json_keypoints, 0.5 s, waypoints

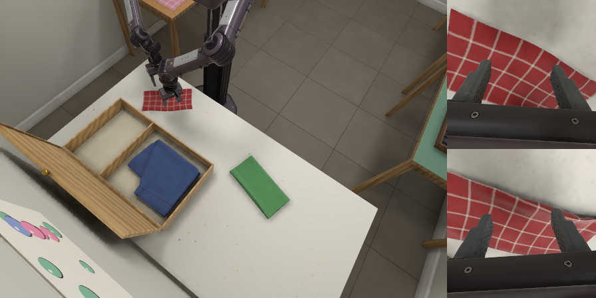R 339 -72 78, 8 16 -98, -91 41 -1, 67. L 401 62 79, -4 -8 -100, 91 -41 0, 69. Base. Camera 937 681 1208, -39 -19 -90, -59 80 9
{"right": {"points": [329.6, -90.6, 196.5, 378.5, -90.0, 78.6, 299.3, -54.0, 78.0]}, "left": {"points": [405.1, 72.4, 198.4, 441.1, 44.0, 79.0, 360.4, 80.5, 78.8]}, "base": [0.0, 0.0, 0.000]}

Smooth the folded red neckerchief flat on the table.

{"right": {"points": [316.9, -61.4, 184.9, 365.3, -75.6, 67.1, 300.1, -13.6, 67.1]}, "left": {"points": [422.6, 50.0, 187.2, 446.2, 10.5, 67.9, 382.0, 71.5, 67.8]}, "base": [-0.1, -0.1, 0.000]}
